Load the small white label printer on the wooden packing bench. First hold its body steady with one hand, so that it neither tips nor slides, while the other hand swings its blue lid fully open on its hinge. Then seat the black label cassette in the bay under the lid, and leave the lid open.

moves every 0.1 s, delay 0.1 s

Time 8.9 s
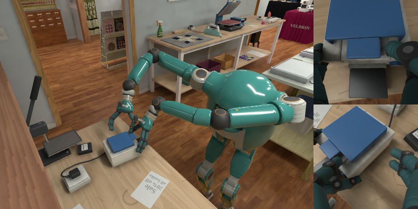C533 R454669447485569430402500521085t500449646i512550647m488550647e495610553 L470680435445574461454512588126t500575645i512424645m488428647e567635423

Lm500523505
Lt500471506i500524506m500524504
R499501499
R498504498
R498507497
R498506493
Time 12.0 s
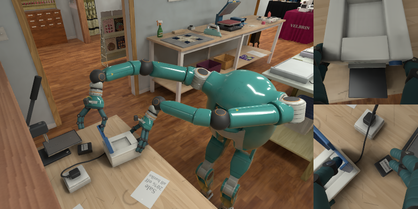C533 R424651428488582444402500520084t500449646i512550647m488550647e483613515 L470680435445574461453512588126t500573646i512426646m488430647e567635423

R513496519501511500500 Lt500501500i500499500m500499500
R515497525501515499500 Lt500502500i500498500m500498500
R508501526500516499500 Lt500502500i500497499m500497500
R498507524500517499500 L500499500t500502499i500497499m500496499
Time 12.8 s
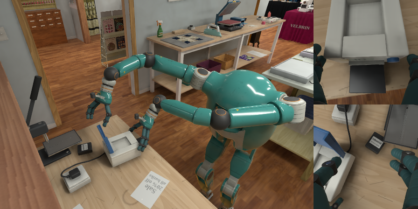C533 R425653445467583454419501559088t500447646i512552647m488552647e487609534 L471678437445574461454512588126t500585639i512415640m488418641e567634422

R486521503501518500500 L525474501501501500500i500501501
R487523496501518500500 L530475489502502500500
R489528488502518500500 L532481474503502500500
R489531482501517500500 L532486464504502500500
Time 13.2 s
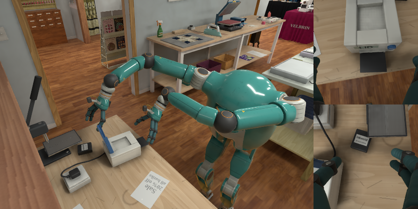C533 R419662448458584466437500578088t500447646i512552647m488552647e485610530 L482667437444574463455510589126t500590636i512412638m488412638e570629409

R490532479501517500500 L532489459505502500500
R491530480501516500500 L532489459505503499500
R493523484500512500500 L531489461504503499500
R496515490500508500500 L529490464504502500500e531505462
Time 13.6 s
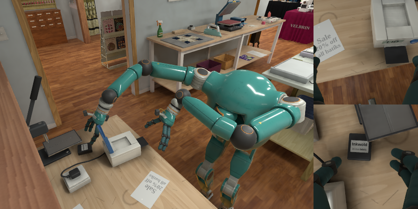C533 R414676440451585479459499591088t500447646i512552647m488552647e482615515 L496661421443576470459504591126t500590636i512412638m488412638e581629386

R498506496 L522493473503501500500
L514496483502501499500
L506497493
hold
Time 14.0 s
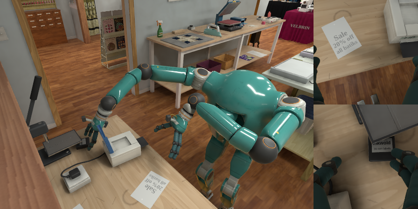C533 R413680437450585482466499594088t500447646i512552647m488552647e482617510 L507657408442578476462500592126t500590636i512412638m488412638e592630373

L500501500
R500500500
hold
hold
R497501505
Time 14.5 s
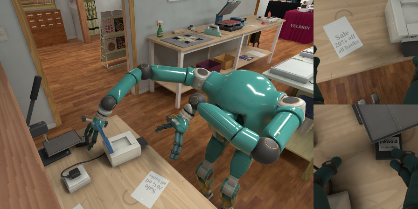C533 R413680437450585482466499594088t500447646i512552647m488552647e482617510 L507658408442578476461500592126t500590636i512412638m488412638e592630373

R494501512
R490501521
R487501526500499500500
R488501522
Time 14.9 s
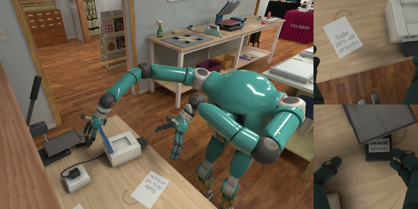C533 R410680444450585482466499594088t500447646i512552647m488552647e482617514 L507658408442578476461500592126t500590636i512412638m488412638e592630373

R492500515
R497500507
R499500502
hold
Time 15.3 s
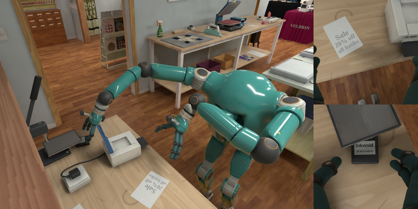C533 R407680449450585482465499594088t500447646i512552647m488552647e482618518 L507658408442578476461500592126t500590636i512412638m488412638e592630373

hold
R498504499t500505500i500496500m500496500
R496508498t500513500i500488500m500488500
R494512497
R492513497i500488500m500488500
R493512498i500488500m500488500
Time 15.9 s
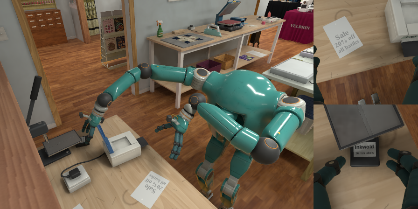C533 R405684448450585482465499594067t500458646i512542647m488542647e481620515 L507658408442578476461500592126t500590636i512412638m488412638e592630373

R495509498t500502500i500488500m500488500
Rt500508500i500488500m500488500
Rt500501500i500500499m500499500
R500502500t500505499i500499499m500499499
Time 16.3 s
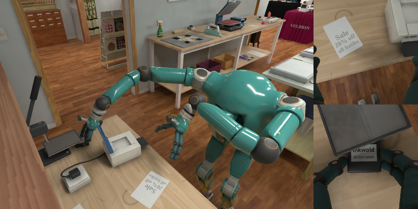C533 R403687448450585482465499594056t500460646i512532647m488533647e481622513 L507658408442578476461500592126t500590636i512412638m488412638e592630373

Rt500508499i500497499m500497499
Rt500510498i500494499m500494498
Rm500494499
Rt500510499i500493499m500493499
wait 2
R505497503
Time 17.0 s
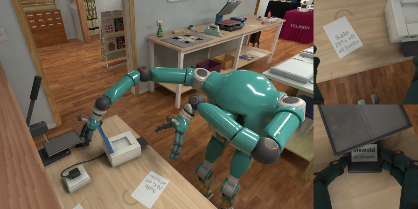C533 R403687448450585482465499594055t500461645i512533646m488534646e481622513 L507658408442578476461500592126t500590636i512412638m488412638e592630373

R512493507e501489513
R521492511e503486523
R530493513e505486530
R535491514500499500500e506486531
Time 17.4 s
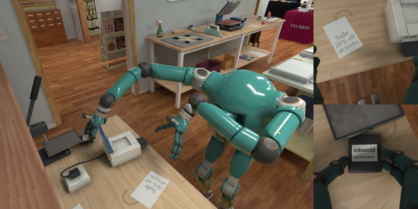C533 R412685452450585482465499594055t500462646i512533646m488534646e483617523 L507658408442578476461500592126t500590636i512412638m488412638e592630373

R535483513500498500500
R534473510500497499500
R533465506500496499500
R534462502500495499500 L500500500
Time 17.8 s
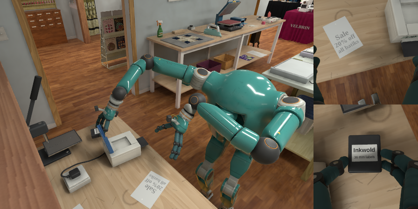C533 R425676456450584480462499592055t500462646i512533646m488534646e486612533 L507658408442578476461500592126t500590636i512412638m488412638e592630373

R536465498500495499500
R537472488500495500500
R538480477500495500500
R537490468501496499500
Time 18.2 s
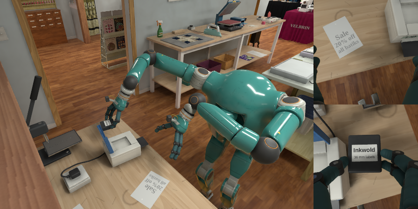C533 R444661451452584476454499589055t500462646i512533646m488534646e489607539 L507658408442578476461500592126t500590636i512412638m488412638e592630373

R534497463501496500500e493494471
R528503461500497500500
R524505462500497500500
R517506470
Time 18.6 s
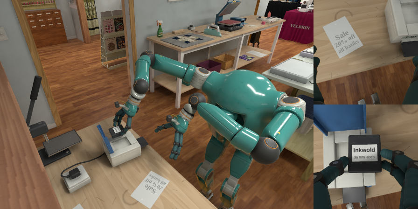C533 R457662435453585474450499586055t500462646i512533646m488534646e485606525 L507658408442578476461500592126t500590636i512412638m488412638e592630373

R510504481
R504502491499499499500
R501500498
hold
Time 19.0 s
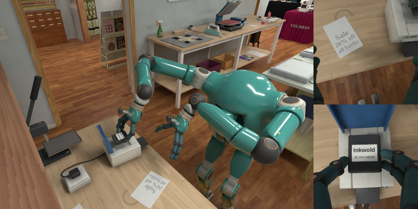C533 R460663430454585473449499586055t500462646i512533646m488534646e485606520 L507658408442578476461500592126t500590636i512412638m488412638e592630373

hold
R500505500500499501500
R500510501500498501500
R500511501
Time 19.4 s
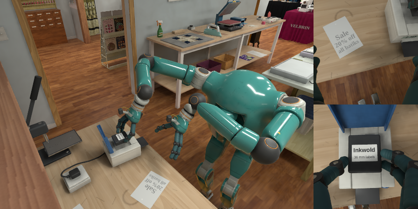C533 R460664430454585473448499585055t500462646i512533646m488534646e484607520 L507658408442578476461500592126t500590636i512412638m488412638e592630373

R499510500500499500500
R500508500
R500506500
hold
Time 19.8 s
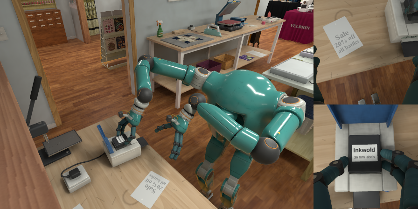C533 R460668430455585472446499584055t500462646i512533646m488534646e484608521 L507658408442578476461500592126t500590636i512412638m488412638e592630373

hold
R500500500
hold
Rt500507499i500494499m500494499
Rt500502500i500498500m500498500
R500499500t500499500i500501500m500501500
R500497500t500498500i500502500m500502500
R500495500t500497500i500504500m500503500
R500490500t500496500i500505500m500504500
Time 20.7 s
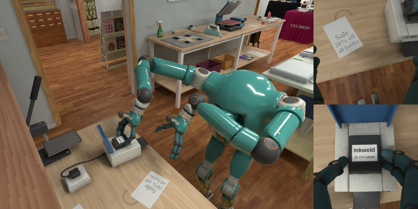C533 R459668430455585472447499585059t500459646i512535646m488536647e484608521 L507658408442578476461500592126t500590636i512412638m488412638e592630373

R499485501t500493500i500509500m500509500
R490486507502496501500t500496500i500508500
R481491513504493502500
R478500516504493502500
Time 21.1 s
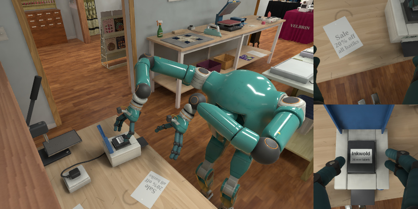C533 R455662433455585472442496581073t500454646i512544647m488544647e485607524 L507658408442578476461500592126t500590636i512412638m488412638e592630373

R480507514504493502500
R488511508
R496512502
R500512501e500500499
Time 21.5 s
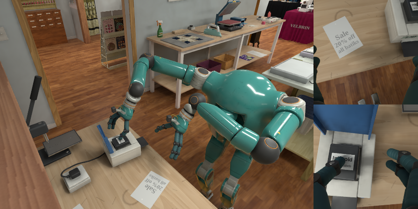C533 R450665436455585472437492577074t500454646i512545646m488545647e485608527 L507658408442578476461500592126t500590636i512412638m488412638e592630373

R500515501501500500500
R500518501
R499520502
R499520503
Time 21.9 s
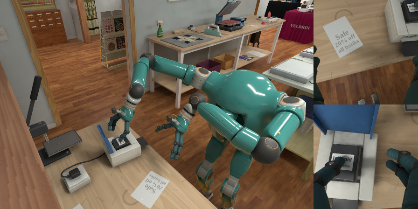C533 R450667436455584469437495577074t500454645i512545646m488545647e485608528 L507658409442578476461500592126t500590636i512412638m488412638e592630373

R499521503
R499520502
hold
Rt500499502
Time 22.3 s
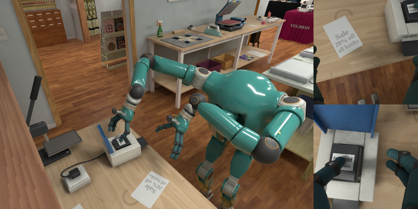C533 R450668436456584467437497577073t500455645i512545646m488545647e485609529 L507658409442578476461500592126t500590636i512412638m488412638e592630373

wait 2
R497519503
R496519504
R496520505
R496520505t500499502
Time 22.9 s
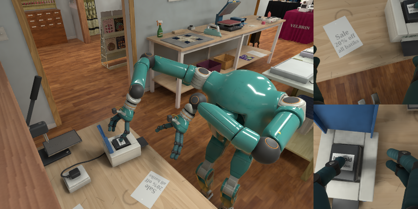C533 R450668436456584467436497577074t500454645i512545646m488545647e485609529 L507658409442578476461500592126t500590636i512412638m488412638e592630373

R496521505
Rt500501501
Rt500503501
hold
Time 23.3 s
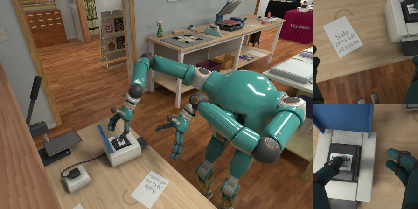C533 R450668437456583466437498577077t500451646i512545646m488545647e486609530 L507657409442578476461500592126t500590636i512412638m488412638e592630373

Rt500504501
Rt500504501
Rt500505501
Rt500505501
R498519503t500506501
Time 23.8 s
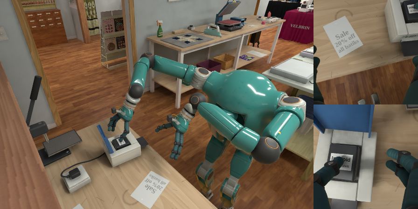C533 R450668437456583466437498577076t500452645i512545646m488545647e486609530 L507657409442578476461500592126t500590636i512412638m488412638e592630373

R498513502
R499506501t500506501
R499499501t500507501
R499494502
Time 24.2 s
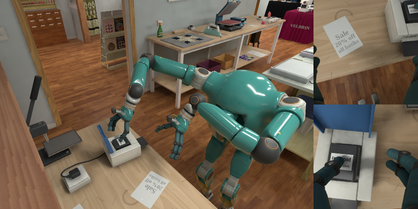C533 R450668437456584469437496577075t500452646i512545646m488545647e485609529 L507658408442578476461500592126t500590636i512412638m488412638e592630373

R497493505
R497494506t500499499
R497498505t500496499
R499500501
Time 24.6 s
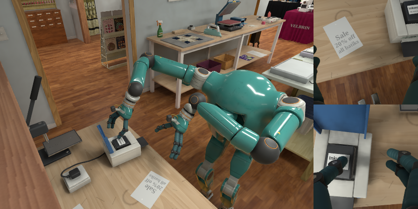C533 R448665439455585472437492577069t500458646i512545646m488545647e486608529 L507657408442578476461500592126t500590636i512412638m488412638e592630373

hold
hold
hold
hold
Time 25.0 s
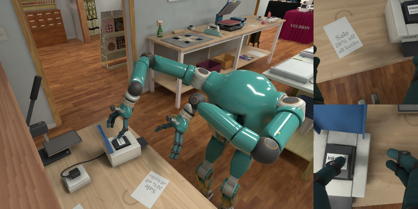C533 R448665439455585472437492577073t500454646i512545646m488545647e486608529 L507657408442578476461500592126t500590636i512412638m488412638e592630373

R500502500
hold
R500502500
hold
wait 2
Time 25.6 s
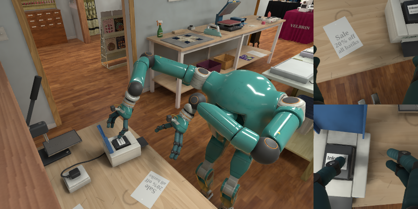C533 R448665439455585472437492577073t500454646i512545646m488545647e486608529 L507657408442578476461500592126t500590636i512412638m488412638e592630373

R500505500
R500510501
R499511501
R499511502
R498515502
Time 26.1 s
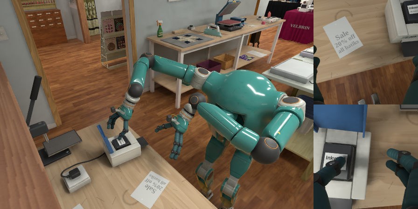C533 R448667439455584471437492577073t500455645i512545646m488545647e486608530 L507657408442578476461500592126t500590636i512412638m488412638e592630373

R498518503
R498520503t500498501
R498519502
hold
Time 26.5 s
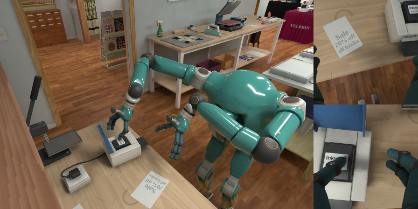C533 R448668439455584468437495577071t500456645i512545646m488545647e486609531 L507657409442578476461500592126t500590636i512412638m488412638e592630373

Rt500496501
Rt500495502
hold
Rt500495502
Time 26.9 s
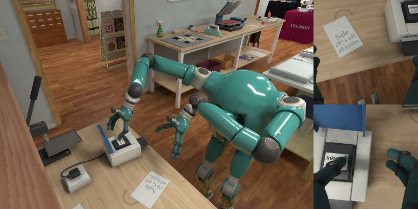C533 R448668439456584468437497577071t500456645i512545646m488545647e486609531 L507658409442578476461500592126t500590636i512412638m488412638e592630373

Rt500494502
R498517502t500491501i500503500m500503500
R498511502t500480500i500512500m500512500
R499501502t500471498i500519500m500519500
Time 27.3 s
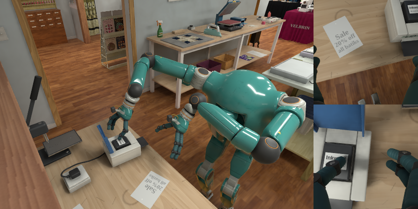C533 R448668440456584468437496578077t500453646i512548647m488548647e486609532 L507658409442578476461500592126t500590636i512412638m488412638e592630373

R501486504t500461495i500525500m500525500e502491498
R503470509t500474495i500516500m500516500
R506463523t500494500i500510500m500510500
R509469537t500505503i500504500m500504500
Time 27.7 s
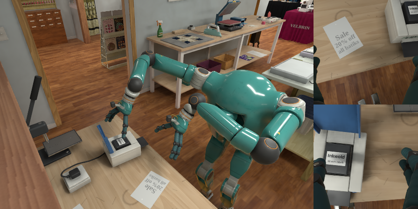C533 R449658445455585472437492577126t500418643i512571647m488571647e488605536 L507657408442578476461500592126t500590636i512412638m488412638e592630373

R510473542t500506503i500503500
R510476540
R508482530
R505489519t500501500
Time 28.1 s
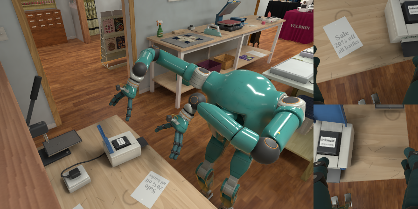C533 R453647462454584472437492577126t500424646i512574647m488574647e496604551 L507657408442578476461500592126t500590636i512412638m488412638e592630373

R502495509
hold
hold
hold
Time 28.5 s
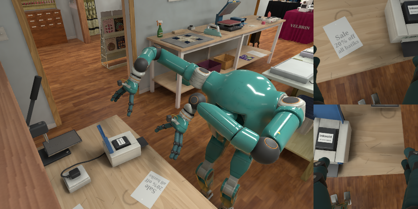C533 R454645464454585472437492577126t500425646i512574647m488574647e497605553 L507657408442578476461500592126t500590636i512412638m488412638e592630373

hold
hold
hold
hold
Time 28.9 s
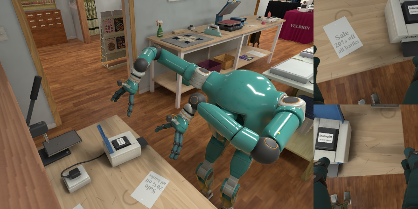C533 R454645464454585472437492578126t500425646i512574647m488574647e497605553 L507657408442578476461500592126t500590636i512412638m488412638e592630373

hold
hold
hold
hold
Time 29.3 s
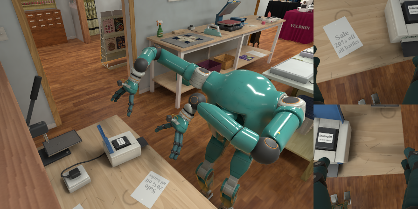C533 R454645464454585472437492578126t500425646i512574647m488574647e497605553 L507657408442578476461500592126t500590636i512412638m488412638e592630373

done
